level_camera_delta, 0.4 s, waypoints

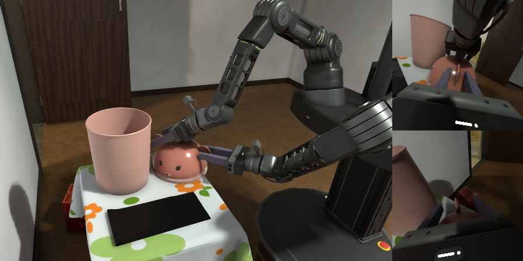R -103 534 930, -76 56 32, 38 0 92, 86. L 62 544 863, -92 6 38, 39 0 92, 38. Camera 1225, 3 47 88, 100 -6 0

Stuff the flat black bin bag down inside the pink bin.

R557451429500470499500 L547497479501500501500
